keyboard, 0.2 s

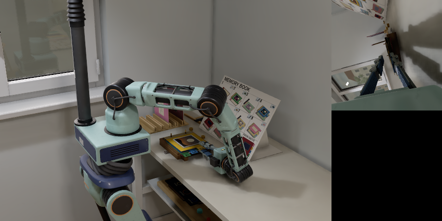R 160 900 1781, -46 6 88, 3 100 -5, 24. Base. Camera 954, 0 37 93, 100 1 0

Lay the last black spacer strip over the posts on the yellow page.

> d7 r2 s15
